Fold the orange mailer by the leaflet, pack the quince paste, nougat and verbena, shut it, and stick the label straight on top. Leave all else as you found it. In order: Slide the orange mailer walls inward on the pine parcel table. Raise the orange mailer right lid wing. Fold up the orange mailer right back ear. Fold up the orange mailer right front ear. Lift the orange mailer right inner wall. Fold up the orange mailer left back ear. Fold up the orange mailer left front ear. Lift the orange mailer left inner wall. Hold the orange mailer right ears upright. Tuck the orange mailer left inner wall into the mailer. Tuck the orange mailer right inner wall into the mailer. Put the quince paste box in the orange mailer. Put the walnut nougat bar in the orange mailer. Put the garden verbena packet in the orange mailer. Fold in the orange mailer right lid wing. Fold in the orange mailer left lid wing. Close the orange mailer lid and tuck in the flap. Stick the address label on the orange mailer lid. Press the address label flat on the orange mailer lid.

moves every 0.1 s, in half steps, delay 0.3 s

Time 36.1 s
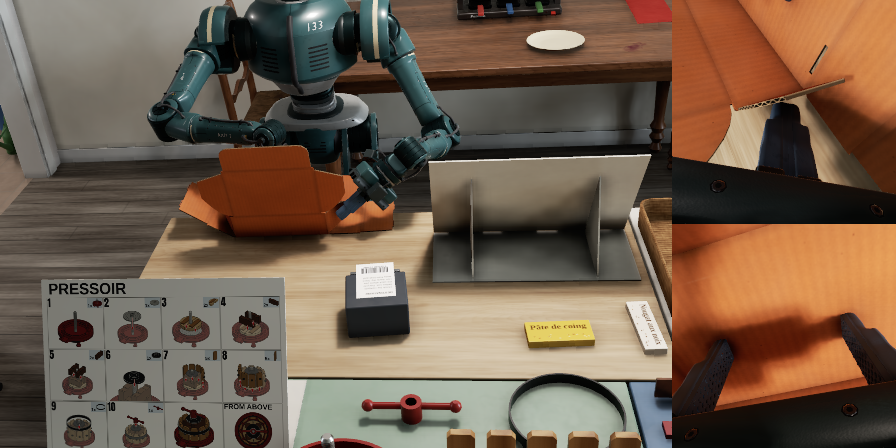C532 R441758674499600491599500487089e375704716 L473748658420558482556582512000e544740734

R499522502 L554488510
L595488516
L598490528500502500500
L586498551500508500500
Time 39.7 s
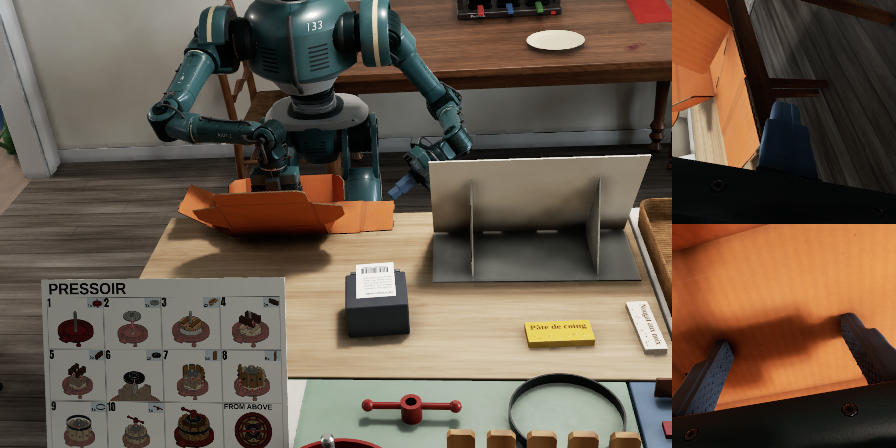C532 R441758674499600491599500489089e375704716 L508761695418547466544588518000e554743787

L486464457503498495500
L494430486505500491500
L491414500504504488500
L482414500504506488500e527482456
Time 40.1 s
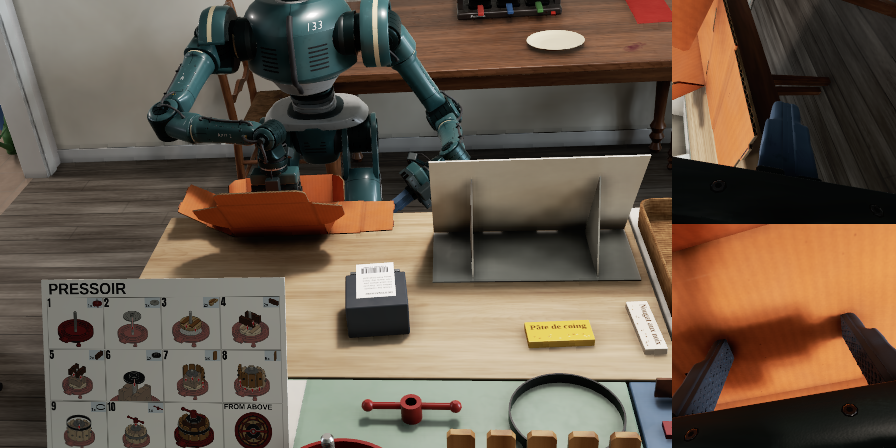C532 R441758674499600491599500489089e375704716 L504766683418547467543588517000e552746776

L468420501506510488500e521482441
L456426502505512487500e516480430
L444432505504512488500
L436442505504514488500
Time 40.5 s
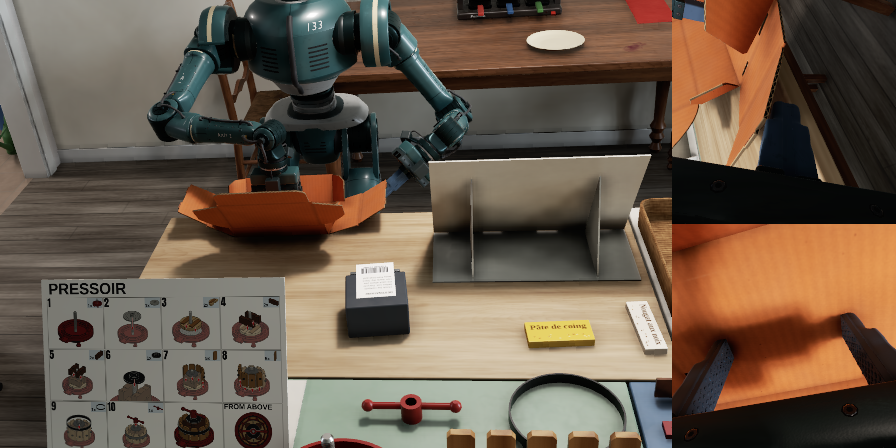C532 R441758674499600491599500489089e375704716 L501746682422555471552583519000e560741764

L427454505505514487500
L420464506505512487500
L416478506504512488500
L427490505501512489540
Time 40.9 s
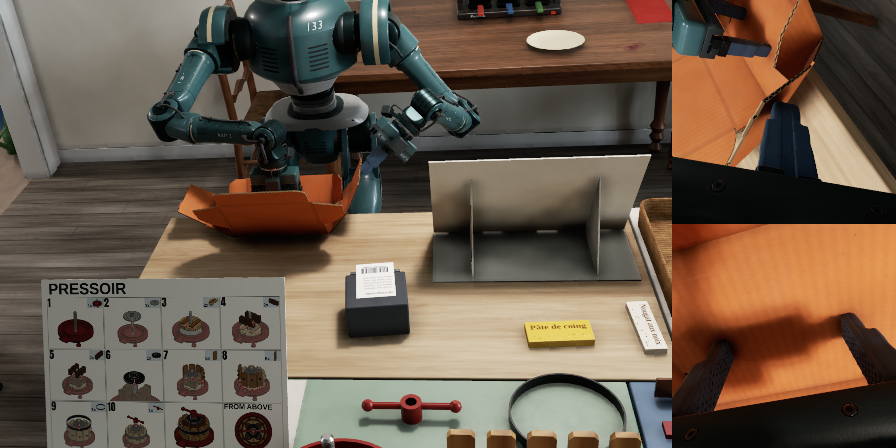C532 R441758674499600491599500489089e375704716 L487732683426564481563576516000e559736745

L491500500501510494540e489496478
L560508493501504498540e531494523
L590520491500502500532e549492548
L588530491
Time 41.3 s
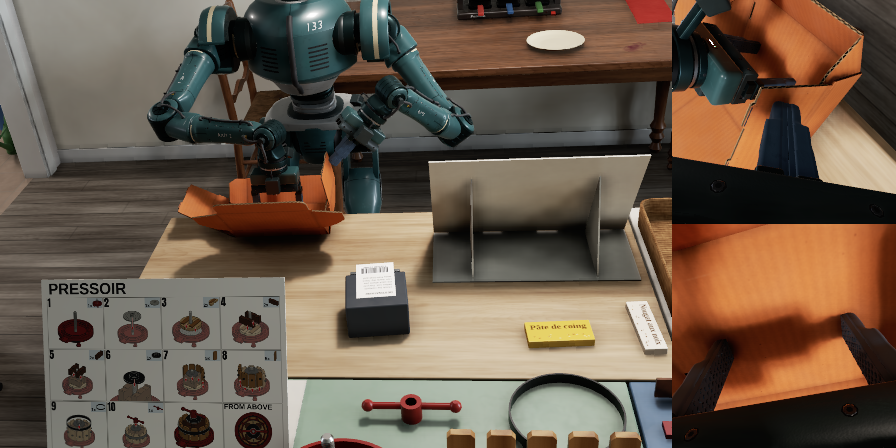C532 R441758674499600491599500489089e375704716 L472728685431571488570570512003e552735733

L582544490
R499514502502498501521 L574552489501500498500
R498474499 L548538486502504496500
R497428496 L522516484501506494500
